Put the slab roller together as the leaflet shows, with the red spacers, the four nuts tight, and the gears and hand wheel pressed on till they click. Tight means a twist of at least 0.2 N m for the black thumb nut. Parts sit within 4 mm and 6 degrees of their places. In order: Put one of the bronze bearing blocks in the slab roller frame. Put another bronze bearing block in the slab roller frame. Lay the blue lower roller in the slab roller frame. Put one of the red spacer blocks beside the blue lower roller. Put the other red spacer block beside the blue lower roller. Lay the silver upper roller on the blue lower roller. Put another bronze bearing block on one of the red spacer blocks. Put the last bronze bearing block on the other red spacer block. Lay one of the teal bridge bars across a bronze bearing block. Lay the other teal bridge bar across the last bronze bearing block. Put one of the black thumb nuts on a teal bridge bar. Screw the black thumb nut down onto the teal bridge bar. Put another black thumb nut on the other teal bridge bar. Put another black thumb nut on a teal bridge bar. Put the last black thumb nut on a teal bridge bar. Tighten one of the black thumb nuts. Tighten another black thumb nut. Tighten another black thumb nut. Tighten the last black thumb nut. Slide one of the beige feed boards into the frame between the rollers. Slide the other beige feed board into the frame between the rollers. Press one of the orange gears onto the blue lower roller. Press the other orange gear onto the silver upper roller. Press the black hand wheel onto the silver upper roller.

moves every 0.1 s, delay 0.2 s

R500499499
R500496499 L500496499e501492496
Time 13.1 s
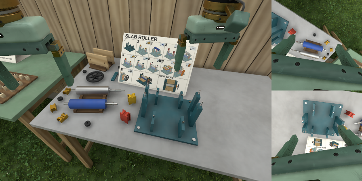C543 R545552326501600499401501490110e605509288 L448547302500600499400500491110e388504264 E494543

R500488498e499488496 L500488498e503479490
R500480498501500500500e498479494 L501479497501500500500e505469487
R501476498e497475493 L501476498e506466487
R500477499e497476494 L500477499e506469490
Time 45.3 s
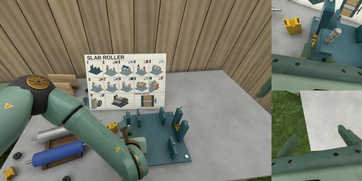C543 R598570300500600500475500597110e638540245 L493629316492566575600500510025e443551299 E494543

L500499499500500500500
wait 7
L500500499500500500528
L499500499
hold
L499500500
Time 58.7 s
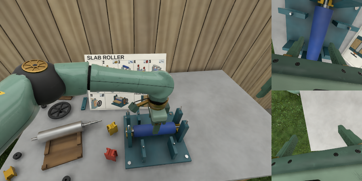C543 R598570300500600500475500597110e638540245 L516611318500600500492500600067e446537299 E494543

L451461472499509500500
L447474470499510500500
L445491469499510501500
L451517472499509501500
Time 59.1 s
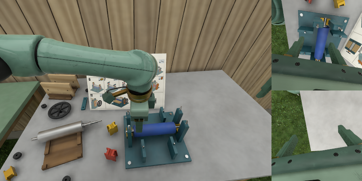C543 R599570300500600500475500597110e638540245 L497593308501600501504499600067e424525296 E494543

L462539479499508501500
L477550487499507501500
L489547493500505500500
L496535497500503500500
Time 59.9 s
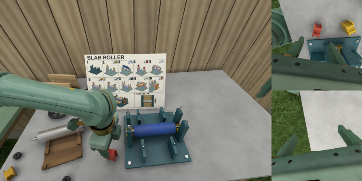C543 R599570300500600500475500597110e638540245 L478615296500600500521500598067e408541292 E494543

hold
hold
L499501500500500500483
L497512500500501500500
L495523500500502500500
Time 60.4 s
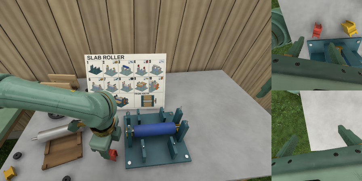C543 R599570300500600500475500597110e638540245 L478615296500600500520500598067e408542292 E494543

L494531500500503501500
L495533500
L497530499501501500500
L499522499
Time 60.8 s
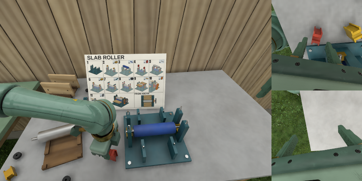C543 R599570300500600500475500597110e638540245 L476625297499600500523501597050e407547292 E494543

L499512500
hold
L500500500
hold
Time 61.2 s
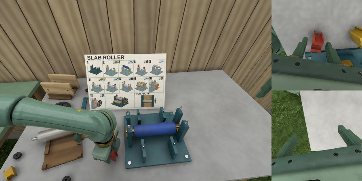C543 R599570300500600500475500597110e638540245 L475634296500600500524500597050e407555291 E494543

L500500499500500500469
hold
hold
L500499500
hold
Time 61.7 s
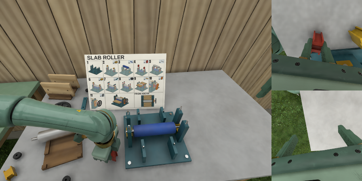C543 R599570300500600500475500597110e638540245 L475634296500600500524500597025e407555291 E494543

L500499500500500500493
L500497500
L500487500
L501474500
L502459501
L503449503500503500500
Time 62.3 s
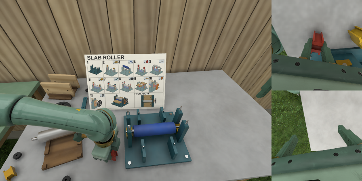C543 R599570300500600500475500597110e638540245 L475630297500600500524500597025e407551291 E494543

L506447507500519500500
L509450510500537501500
L511457512500547501500
L512464513500549501500
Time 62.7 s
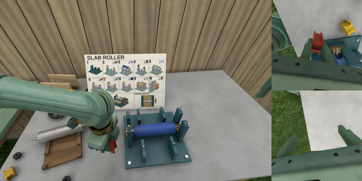C543 R599570300500600500475500597110e638540245 L476613298500600501534499594025e407540292 E494543

L514468516500550500500
L517469520500548500500
L523472527500539500500
L528477532500528500500
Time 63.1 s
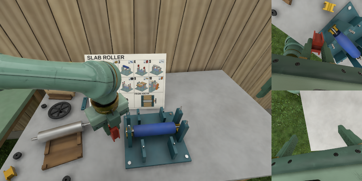C543 R599570300500600500475500597110e638540245 L482595305500600500590500543025e413534294 E494543

L523494527501515500500
L515511517
L506519507e507520503
L501517502e501517501
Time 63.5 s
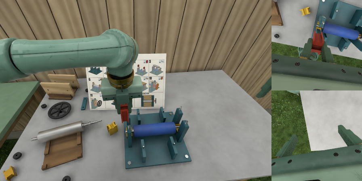C543 R598570300500600500475500597110e638540245 L491588316499600499599501510025e422534297 E494543

L500511500
hold
L500500499
hold
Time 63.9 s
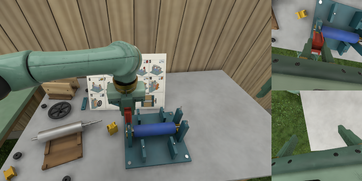C543 R599570300500600500475500597110e638540245 L493595318500600500600500510025e424540298 E494543

hold
L499502499
L500505499499500500500
L500506499
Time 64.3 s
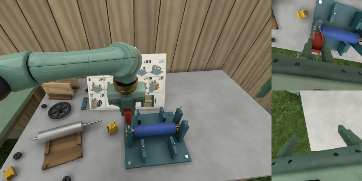C543 R599570300500600500475500597110e638540245 L493595318500600500600500510025e424540298 E494543

L500506500
L499505500
L499505499
L500505499
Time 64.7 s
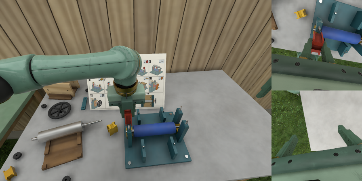C543 R598570300500600500475500597110e638540245 L493598318500600499600500510025e424542298 E494543

L500505499
L500504500
hold
hold
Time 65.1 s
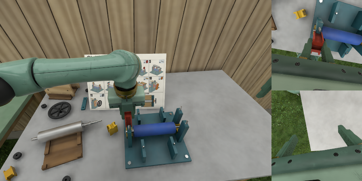C543 R598570300500600500475500597110e638540245 L493600317500600499600500510025e424544297 E494543

hold
L500508499
L500517499
L499522500501500500500
L499522500
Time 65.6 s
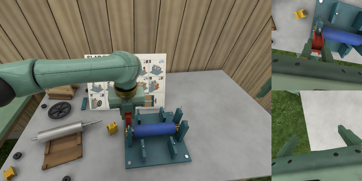C543 R598570300500600500475500597110e638540245 L493602318500600499600500510025e424545298 E494543

L500523500
L499522500
L499518500
L499513500
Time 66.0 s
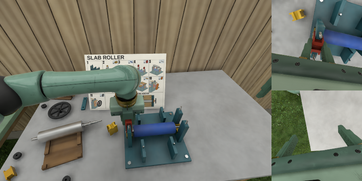C543 R598570300500600500475500597110e638540245 L493612318500600500600500510025e424553297 E494543

L499507499
hold
L499500500
hold
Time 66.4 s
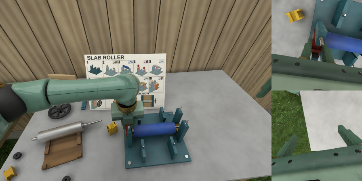C543 R598570300500600500475500597110e638540245 L493617317500600500600500510025e424555296 E494543

R500500501500500500460 L499500500500500500525
R503501512500499500460
R508502524500499500460 L500497499
R520503536500498500478 L500485499
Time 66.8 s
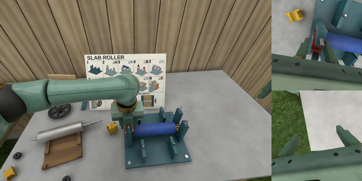C543 R599570302500600500475500597071e638539246 L493617318500600500600500510050e424556296 E494543

R532503543501496500500 L500471499
R540503545501495500500 L498459499
R545502545501494500500 L492453497
R547501545501494499500 L475453490499499500500
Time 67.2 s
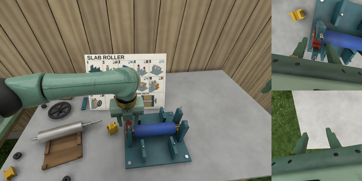C543 R610572319499600499470500595049e636535253 L492607317500600500600500510050e423548297 E494543

R547500544501494499500 L456457484499498501500
R543500540501495499500 L443465479499497501500
R538500534501496499500 L438472477499497500500
R528500525 L437478476499497500500
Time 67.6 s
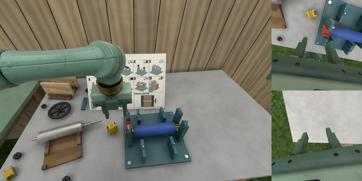C543 R629572337499600499462501593049e631529265 L477590312500600501599500512050e408535292 E494543

R518500516 L436481476499497501500
R509499508 L435483475499496501500
L434484475499496501500
R500499500501500499500 L434486475499496501500
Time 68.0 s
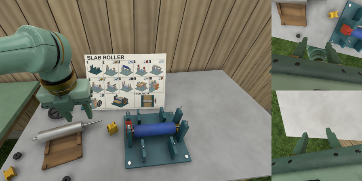C543 R637573344499600499460500592049e626527273 L451581302500600501599500517050e384531274 E494543

L434487475499496501500
L434488475499496501500
L433489475499497501500
L434490475499497501500
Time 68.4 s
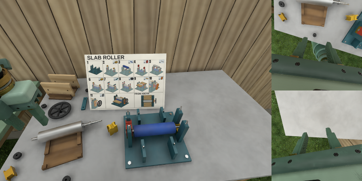C543 R637572345500600500460500592049e627527273 L428576293500600501598500522050e371531255 E494543

L436490476499497501500
L445491479
L457493483499498501500
L471495489
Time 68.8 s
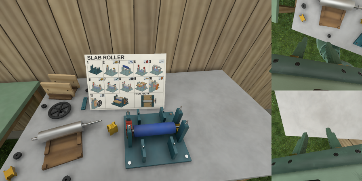C543 R637572345500600500460500592049e627527273 L401572283500600500597500526050e363536228 E494543

L482497493
L491499497
hold
L499500499
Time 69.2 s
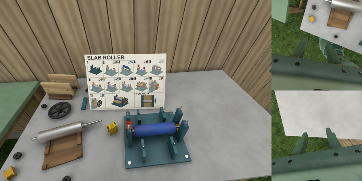C543 R637572345500600500460500592049e627527273 L391570279500600500596500527050e363539218 E494543

hold
B500500501
B501496508
B503489522
B505480539
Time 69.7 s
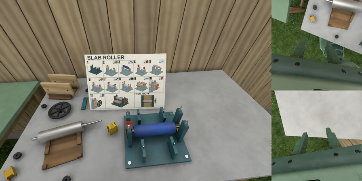C543 R638572345500600500460500592049e627527274 L390570279499600500596501527050e363539217 E494543

B507473553
B509468564
B510465570
R500500500 B510464573
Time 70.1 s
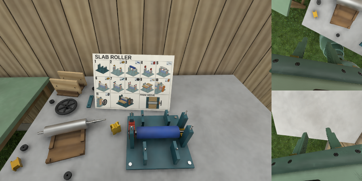C543 R637572345500600500460500592049e627527277 L390570279499600499596501527050e364539215 E494543

B510465572
L500499500 B509468566
B507472555
B505479542
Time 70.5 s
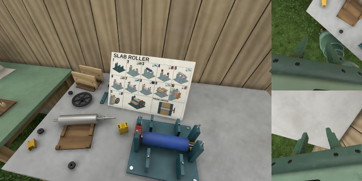C543 R638573344500600500460500592049e627527277 L390570279499600500596501527050e364539215 E494543

B504487527
B502493513
B499493512
B497487524
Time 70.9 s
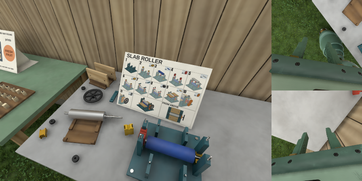C543 R638573344500600500460500592049e626527274 L390570279499600500596501527050e363539217 E494543

B495479541
B494472555
B494467565
B494464571
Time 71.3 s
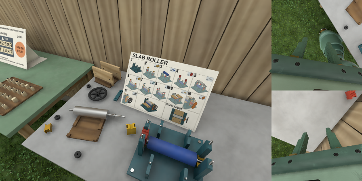C543 R638572344500600500460500592049e627527273 L390570279500600499596501527050e363539218 E494543

B494463573
B494464571
B494467564
B495472553
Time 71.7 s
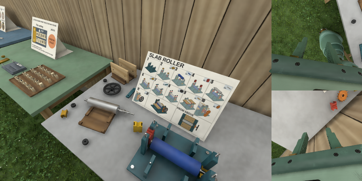C543 R638573344500600500460500592049e627527276 L390570279499600500596501527050e364539214 E494543

B496480539
B497488523
hold
hold
